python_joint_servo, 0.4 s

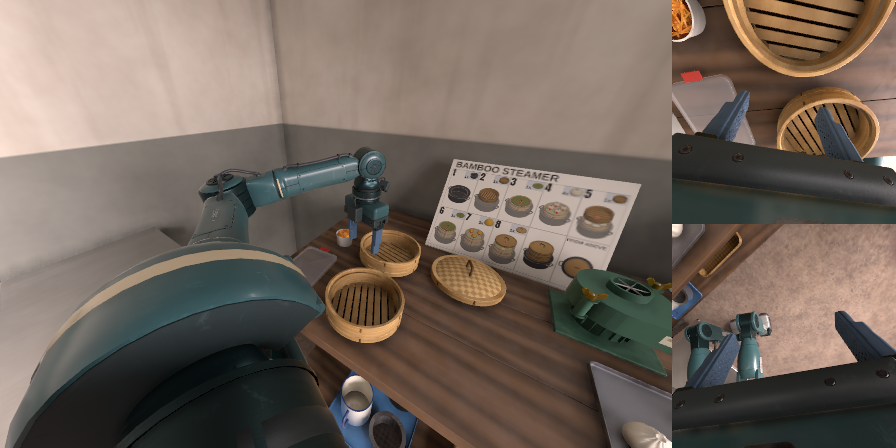R joints -7 112 14 115 113 -86 29, 356 -385 175, 0 0 -100, 0 -100 0, 110. L joints 83 82 -74 100 91 -99 22, 399 459 113, 0 -1 -100, 8 -100 1, 76. Torso joints 280. Base. Head 58 30. Camera 77 77 453, 46 74 -50, 85 -53 0
right.servo_j([-0.122, 1.957, 0.251, 2.015, 1.967, -1.509, 0.504])
right.gripper.move(0.110)
left.servo_j([1.445, 1.434, -1.286, 1.747, 1.593, -1.729, 0.390])
left.gripper.move(0.076)
torso.move(0.280)
base.move(0.000, 0.000, 0.000)
head.move(1.017, 0.525)

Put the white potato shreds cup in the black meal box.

left.servo_j([1.418, 1.360, -1.270, 1.340, 1.509, -1.707, -0.017])
head.move(1.015, 0.525)
